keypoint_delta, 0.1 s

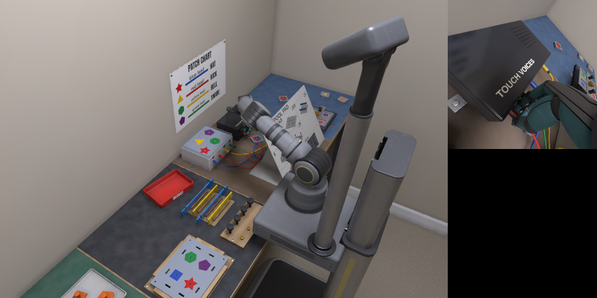R 100 1043 1372, -17 96 -20, 51 26 82, 4, tips 10 29 104, 19 47 106, 2 45 105. Base. Camera 1093, 0 64 77, 100 1 0

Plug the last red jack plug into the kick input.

R504500497501501505496499498t506524490i499489495m502490495 B500500500
